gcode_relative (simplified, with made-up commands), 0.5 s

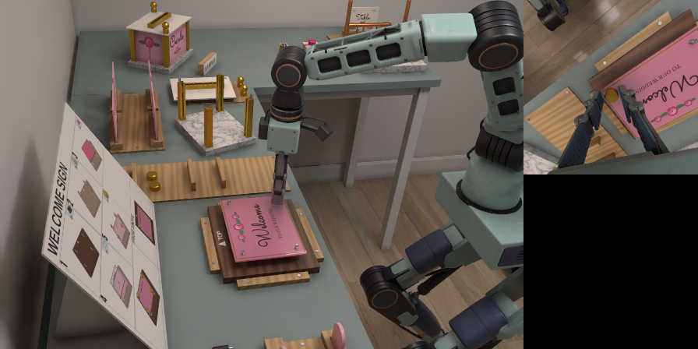R 543 -17 71, 0 -1 -100, 34 94 -1, 32. Base. Camera 823 893 761, -21 -80 -57, -97 21 6

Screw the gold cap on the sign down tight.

G91 G1 X-0.5 Y0.0 Z-0.4 A0.6 B0.2 C64.3 S31.6
